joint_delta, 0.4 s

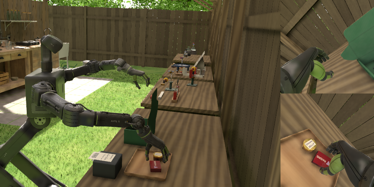R joints 82 54 -88 62 80 -48 13, 637 -429 856, -1 0 -100, 100 -3 -1, 65, tips 14 7 125, 21 87 126, 4 87 125, -13 87 121, -27 89 109. L joints 99 51 -84 100 61 -51 42, 618 176 1081, 40 -13 -91, -87 28 -42, 44, tips 15 -17 124, 21 -76 125, 4 -76 125, -12 -77 122, -27 -79 109. Torso joints 358. Base. Camera 432 -1677 1514, 9 96 -25, 100 -8 5

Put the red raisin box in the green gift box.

R465491502485495534498500t500500500i500501500m500500500r500500500l500500500 L500500500500500500500501t500500500i500500500m500500500r500500500l500500500 B500500500
